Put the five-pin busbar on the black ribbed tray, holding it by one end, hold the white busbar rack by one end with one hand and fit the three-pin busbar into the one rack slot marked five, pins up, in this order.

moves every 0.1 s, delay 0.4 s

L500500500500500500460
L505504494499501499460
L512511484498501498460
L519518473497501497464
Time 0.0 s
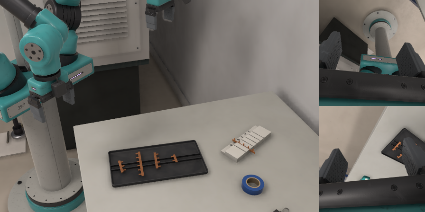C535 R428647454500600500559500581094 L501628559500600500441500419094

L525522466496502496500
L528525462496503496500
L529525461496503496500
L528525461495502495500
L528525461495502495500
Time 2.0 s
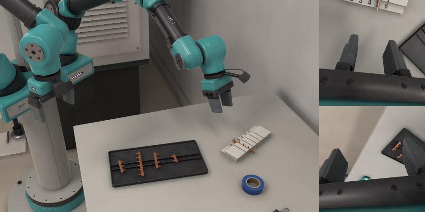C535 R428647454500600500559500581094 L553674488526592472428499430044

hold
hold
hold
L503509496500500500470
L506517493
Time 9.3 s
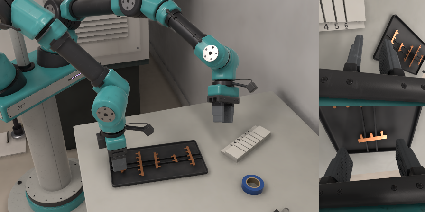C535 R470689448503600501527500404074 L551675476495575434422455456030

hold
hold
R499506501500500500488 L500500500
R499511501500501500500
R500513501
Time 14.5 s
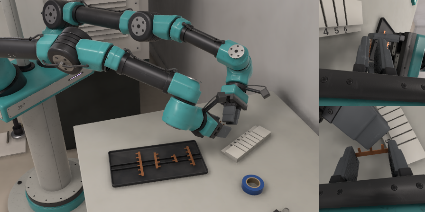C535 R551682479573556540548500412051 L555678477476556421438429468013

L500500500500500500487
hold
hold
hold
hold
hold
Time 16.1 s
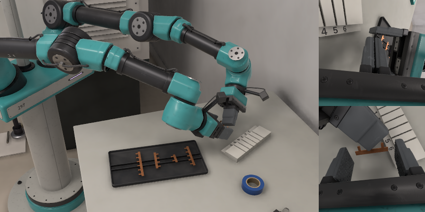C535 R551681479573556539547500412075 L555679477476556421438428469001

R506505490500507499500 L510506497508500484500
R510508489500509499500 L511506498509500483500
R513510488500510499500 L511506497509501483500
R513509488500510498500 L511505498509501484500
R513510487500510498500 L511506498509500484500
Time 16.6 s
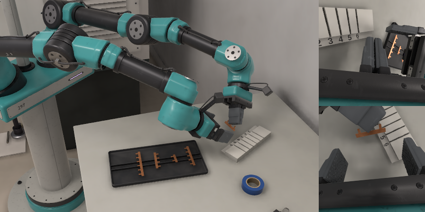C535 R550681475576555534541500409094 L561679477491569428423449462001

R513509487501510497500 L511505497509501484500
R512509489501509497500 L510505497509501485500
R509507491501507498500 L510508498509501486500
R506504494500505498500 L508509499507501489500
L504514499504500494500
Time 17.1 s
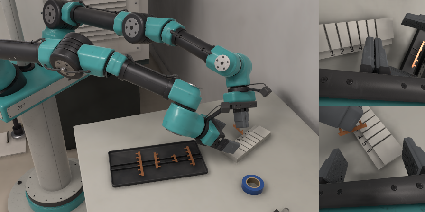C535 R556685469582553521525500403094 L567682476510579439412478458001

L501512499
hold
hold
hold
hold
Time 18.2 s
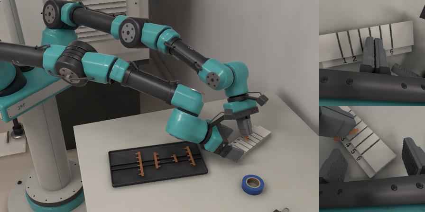C535 R561688465586550514516500401094 L570688475524582448409500458000

R491500508500493500500 L497500498
R490500509500492500496 L495501496
R489499508500491500500 L493500493
R489500508501490500492 L493501493
R493500507501489500500 L493501493
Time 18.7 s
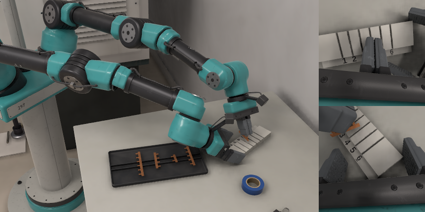C535 R561693468585550518521500402094 L570688475524582448409500458000

R498501506500490500500 L494502495
R500501504500494500500 L496501497
R501500501500498500500
hold
R500500500500500500466
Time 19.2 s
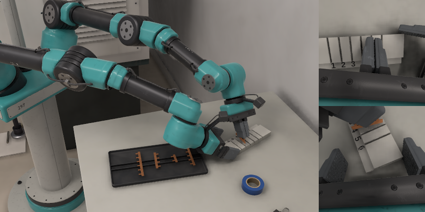C535 R556693472580550533538500407094 L567688472524582448409500458000

R500499500
hold
hold
hold
hold
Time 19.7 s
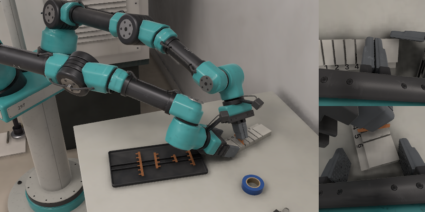C535 R556693473578550537543500410078 L566688471524582448409500458000

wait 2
L505501502
L509503504
L506504503499501499500
L502501501
L501499501500500500500
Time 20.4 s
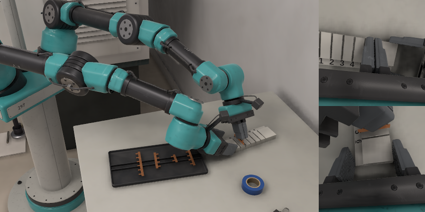C535 R556693473578550537543500410064 L566688471524582448409500458000

hold
L500500500
hold
L500502500
L500504500
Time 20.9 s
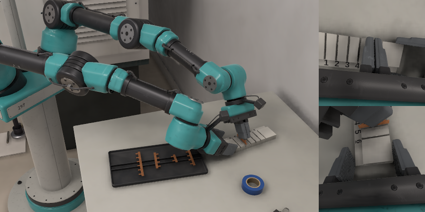C535 R556693473578550537543500410064 L568689472524582448409500458000

L500505500
L500505500
L500505500
L500504500
L500502500
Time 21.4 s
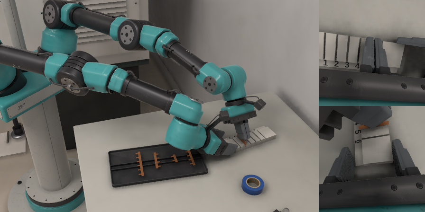C535 R556693473578550537543500410064 L568690472524582448409500458000

hold
hold
L500502500500500500512
hold
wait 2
R500500500500500500510
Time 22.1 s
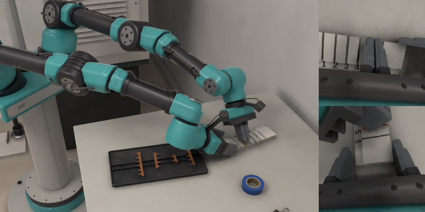C535 R556693473578550537543500410064 L568692472524582448409500458001

R500500500500500500509
hold
hold
R498498499500500500515 L500498500500500500538
R494495497 L500493500
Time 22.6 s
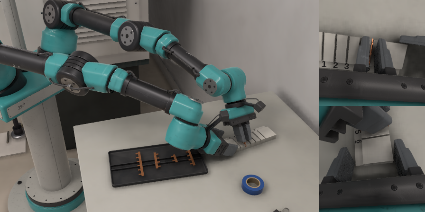C535 R556693473578550537543500410073 L568692472524582448409500458012

R489491495 L500487501
R486488494 L500482504
R481482494 L501475512
R474478494 L502468522
R472476495 L502466527
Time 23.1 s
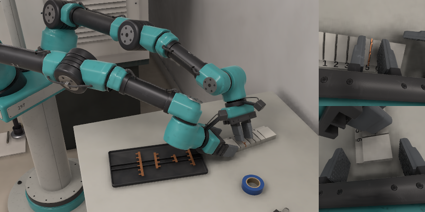C535 R554692472578550537543500410088 L568690472524582448409500458027

R474478496 L502468526
R482484498 L501478518
R491492499 L500489508
L500499501
hold
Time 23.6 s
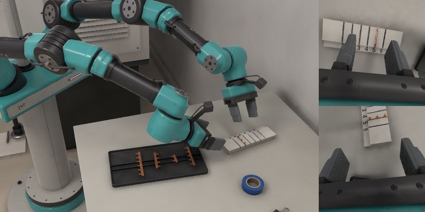C535 R542681469579550537542500409088 L569675482525582448409501458050

hold
hold
hold
hold
hold
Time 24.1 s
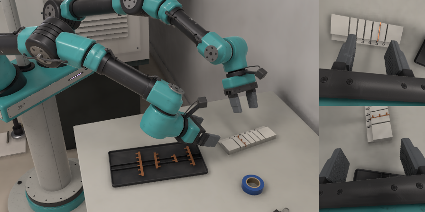C535 R539678469578550537543500410088 L569671485524582448409500458050

hold
hold
hold
hold
hold
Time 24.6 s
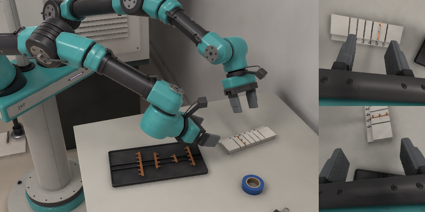C535 R539678469578550537543500410088 L569671485524582448409500458050

done
